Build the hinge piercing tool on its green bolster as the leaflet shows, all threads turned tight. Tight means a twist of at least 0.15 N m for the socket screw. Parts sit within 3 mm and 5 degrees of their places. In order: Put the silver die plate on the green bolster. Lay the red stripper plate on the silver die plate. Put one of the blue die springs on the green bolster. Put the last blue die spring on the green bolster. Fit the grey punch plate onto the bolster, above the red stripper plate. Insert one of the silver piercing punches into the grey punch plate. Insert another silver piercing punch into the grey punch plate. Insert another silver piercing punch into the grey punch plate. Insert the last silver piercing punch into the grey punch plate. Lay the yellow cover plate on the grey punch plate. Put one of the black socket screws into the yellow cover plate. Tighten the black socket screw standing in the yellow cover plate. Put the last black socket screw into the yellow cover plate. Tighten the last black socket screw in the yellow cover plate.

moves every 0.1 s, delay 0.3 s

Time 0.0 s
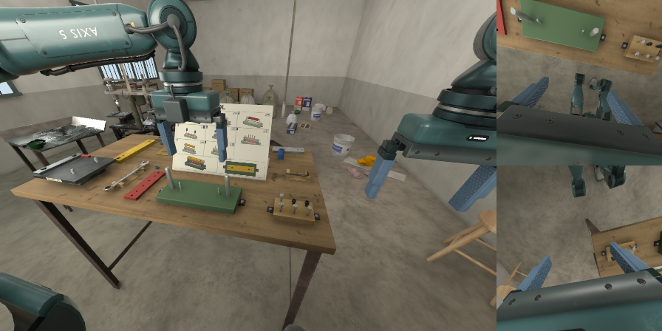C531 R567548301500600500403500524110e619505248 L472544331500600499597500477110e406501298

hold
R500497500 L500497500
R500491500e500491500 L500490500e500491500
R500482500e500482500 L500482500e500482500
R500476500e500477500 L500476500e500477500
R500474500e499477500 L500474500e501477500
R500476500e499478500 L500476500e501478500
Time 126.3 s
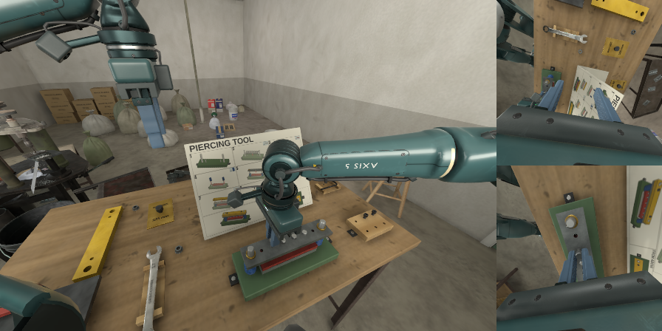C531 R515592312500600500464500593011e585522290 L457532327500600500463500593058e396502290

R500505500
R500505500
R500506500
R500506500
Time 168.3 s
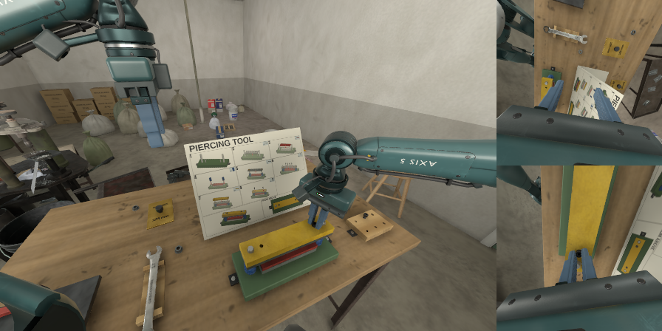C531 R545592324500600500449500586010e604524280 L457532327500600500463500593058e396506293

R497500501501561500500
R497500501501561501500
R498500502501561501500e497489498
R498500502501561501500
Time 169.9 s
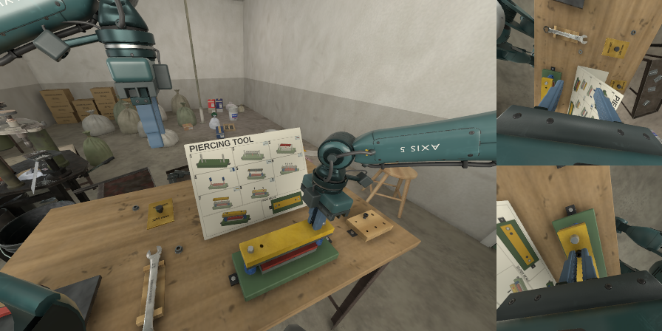C531 R544592324500600500510500401010e595507277 L457532327500600500463500593058e396506293

hold
R500497501500475500510
R500494501501450500506
R500495500501440500500
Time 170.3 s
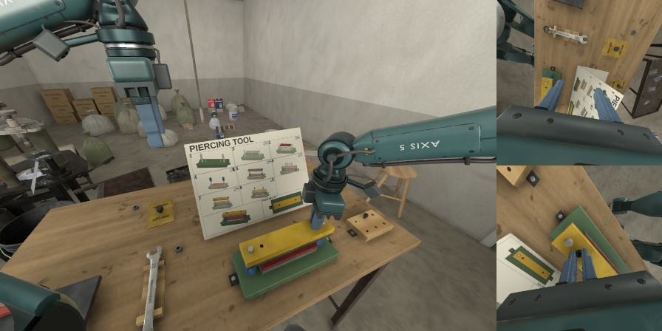C531 R544592324500600500489500401010e595506277 L457532327500600500463500593058e396506293

R500498499500440500500e506510502
R500500500500439499500
R500500501500439500500
R500501500500439500500
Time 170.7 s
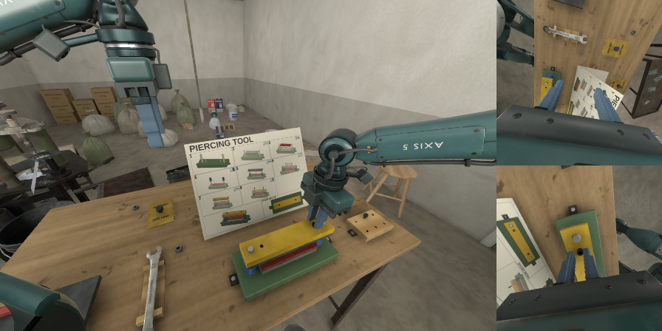C531 R544590324500600500555500416016e598510277 L457532327500600500463500593058e396506293

R501500500500440500500
R500500500500440500500e504508501
R500500500500439500500
R500500500500439500500
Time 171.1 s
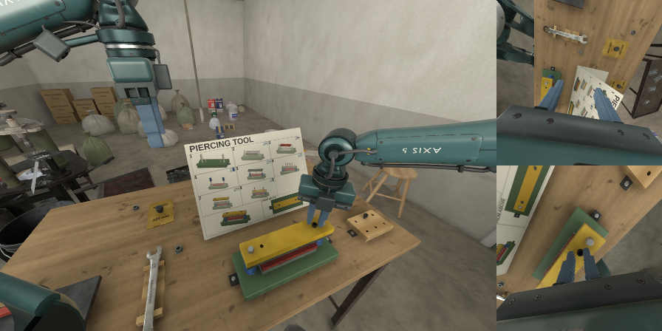C532 R544591324500600500600500490016e601516278 L457532327500600500463500593058e396506293

R500500500500439500500
R500500500500439500500e503507500
R500500500500439500500
R500500500500440500500
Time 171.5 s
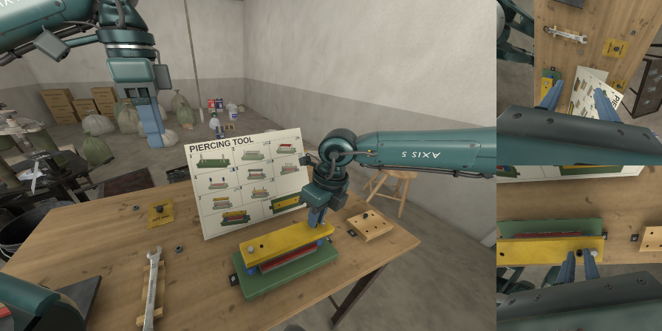C531 R544590324500600500561500579016e603520279 L457532327500600500463500593058e396506293

R500500500500440500500e503508501
R500500500500439500500
R500500499500439500500
R500501500500439500500e502506500
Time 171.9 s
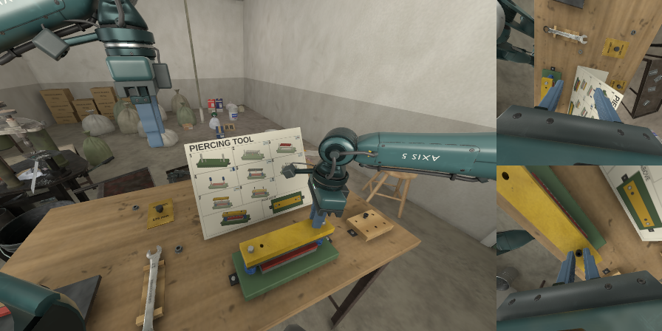C532 R544590324500600500477500597016e604523279 L457532326500600500463500593058e396506293

R500501500500439500500
R500500500500439500500
R500500500500439500500e501505501
R500504500500440500500
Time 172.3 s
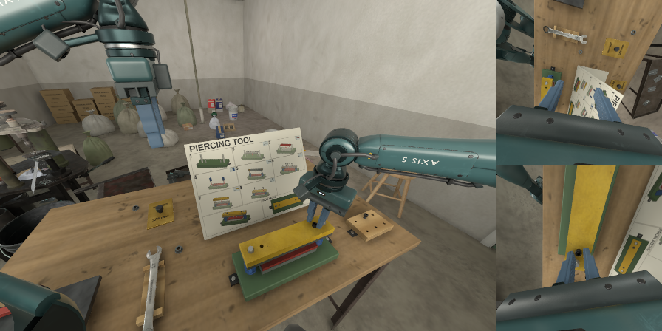C531 R544590324500600500415500552016e605526280 L457532327500600500463500593058e396506293

R500506500500444500500
R500505500500464499500
R500501501500486499500
R500500500
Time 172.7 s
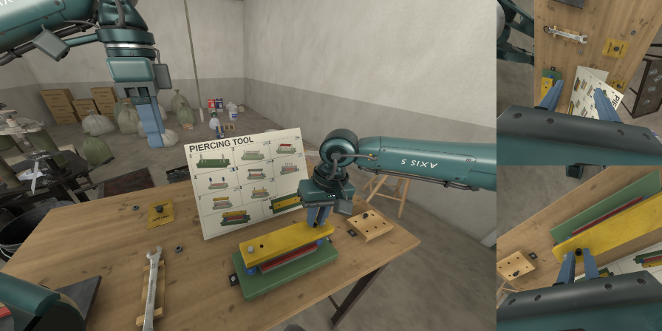C531 R544592324499600500409499458016e605530280 L457532327500600500463500593058e396506293

hold
R500500500500504500483
R500500500500524500500
R500500500500545500500e499493499
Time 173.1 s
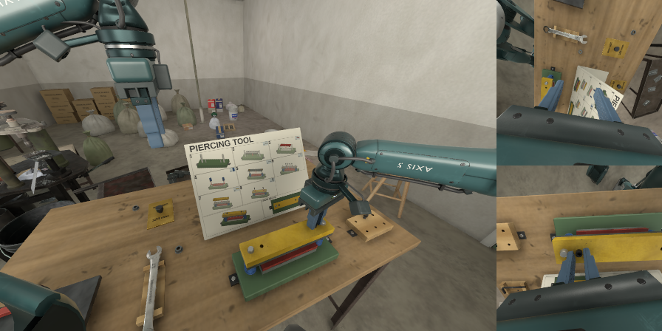C531 R544592324500600500415500447016e605530280 L457532327500600500463500593058e396506293

R500500500500555500500
R499500500500557500500
R499500500500557501500
R499500500500557501500
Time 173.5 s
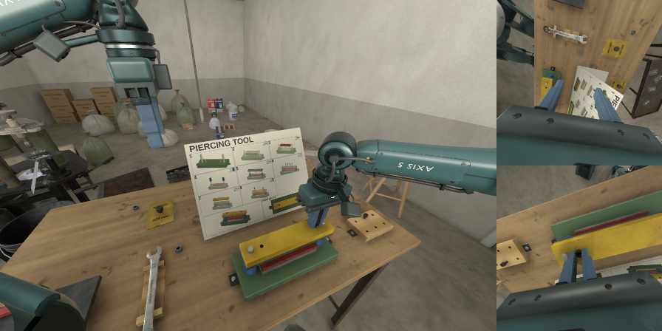C532 R544592324500600500401500488010e605528280 L457532327500600500463500593058e396506293

R499500500500557500500e498491499
R498500500500557500500
R498500500501557500500
R498500500501557500500
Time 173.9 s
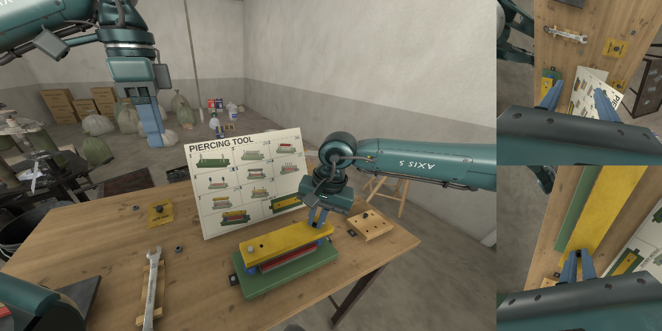C531 R544592324500600500425500567010e604526280 L457532327500600500463500593058e396506293

R497500501501557501500
R497500501501557501500e498492499
R497500501501557501500
R497500502500557500500
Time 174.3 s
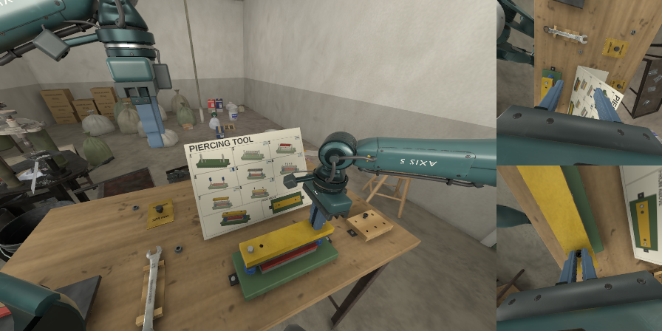C531 R545592324501600500500500600010e604523279 L457532327500600500463500593058e396506293

R497500502501557500500
R498500502501557501500e496490499
R498500502501557501500
R498500503501557500500
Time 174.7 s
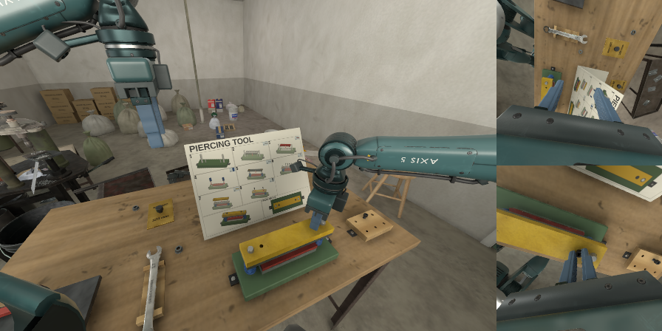C531 R544592324501600499581500558010e602520280 L457532327500600500463500593058e396506293

R498500503501557500500
R499500503501557500500
R499500503501557500500e493487498
R499500502501557500500
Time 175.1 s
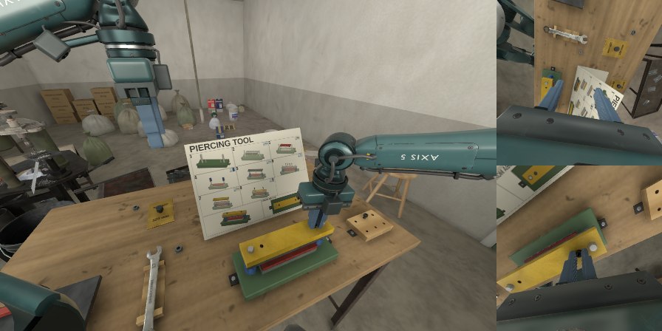C531 R544592324500600499599500489010e601516279 L457532327500600500463500593058e396506293

R499500502501558500500
R500500500500500500500
hold
hold
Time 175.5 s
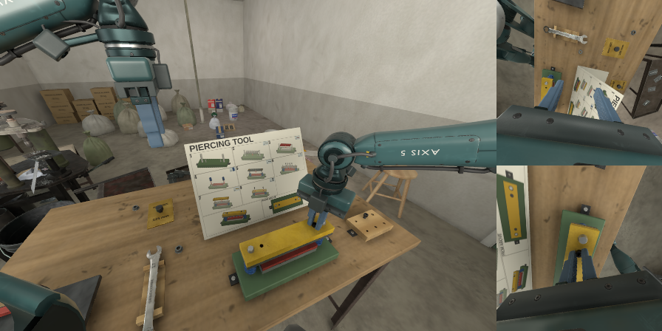C531 R544592324500600500558500419011e599511278 L457532327500600500463500593058e396506293

hold
hold
R500500501500501500500
R500500501500505500500
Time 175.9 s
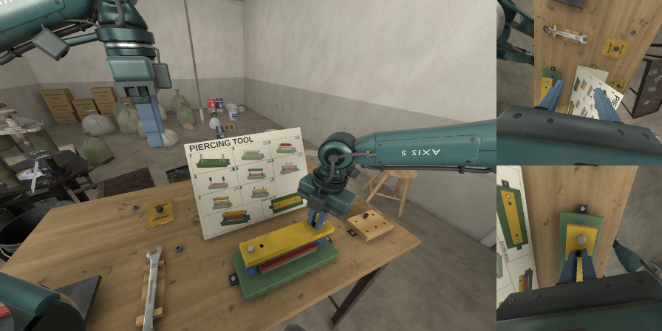C531 R544592323500600499567500426010e599513278 L457532327500600500463500593058e396506293

R500500501500508500500
R500500501500507500500
hold
hold
R500500500500501500510
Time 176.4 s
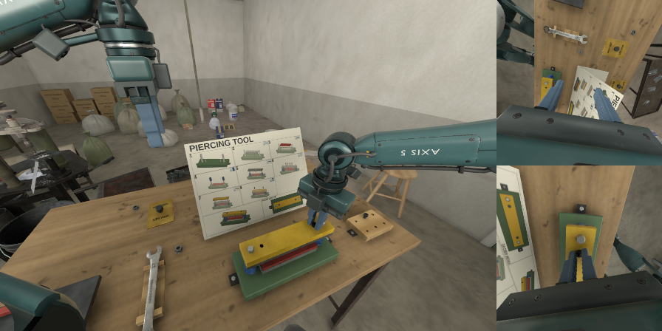C531 R544592324500600499562499421011e599513278 L457532327500600500463500593058e396506293

R500500500500501500506
R500500500500500500500
hold
R500499500
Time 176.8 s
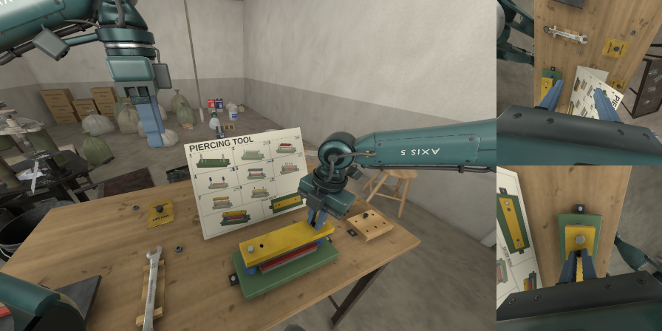C532 R544592324500600499560500420018e599512278 L457532327500600500463500593058e396506293

R500492500
R501483500500499500500
R505480502501494500500
R510484504501487500500
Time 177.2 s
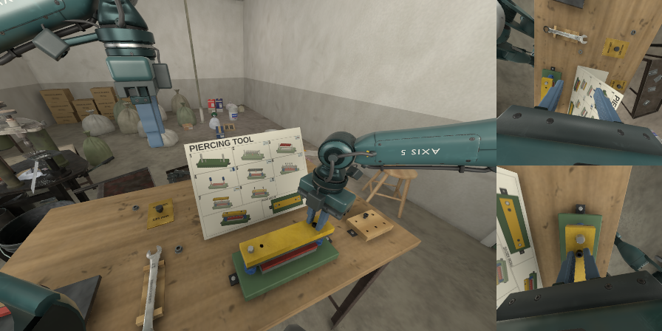C531 R544592324500600499560500420017e599512278 L457532327500600500463500593058e396506293

R517493508500477500500
R523501512500468500500e510509497
R529507515500460500500e512513497
R533509516500455500500e514516496
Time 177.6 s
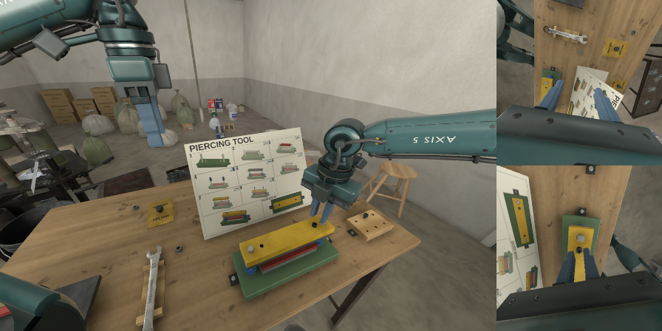C531 R548584326500600500575500434017e602511275 L457532327500600500463500593058e396506293

R535512516500453500500
R534513516500452500500
R534514517501452500500
R534515517501452500500
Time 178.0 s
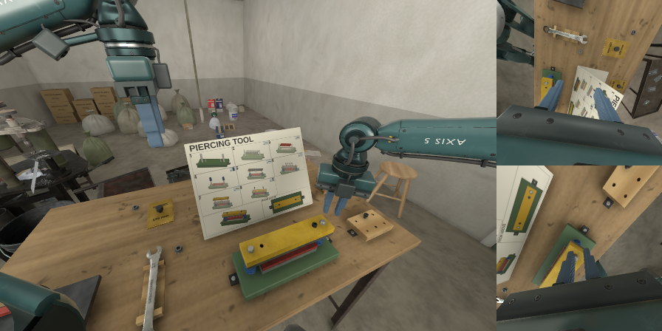C531 R560587331500600500598500482017e608518274 L457532327500600500463500593058e396506293

R534516517501452500500
R534516517501452500500e504515501
R534515517501453500500e502513502
R532514516501454500500e501514503
